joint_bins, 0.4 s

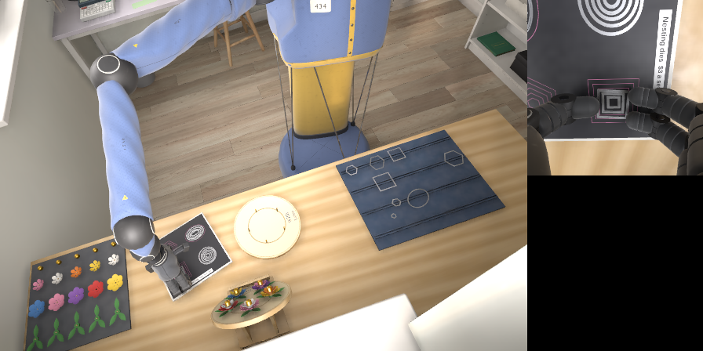R joints 93 51 -112 66 -73 9 82, 860 -615 791, -1 0 -100, 91 41 -1, 30, tips 0 -29 159, 15 24 160, -15 24 160. Torso joints 659. Base. Camera 1193 -225 1848, -53 -7 -84, 7 99 -13

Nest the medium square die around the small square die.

129 128 128 128 127 128 128 22 128 129 128 128 127 127 128 126 128 128 128 128 128
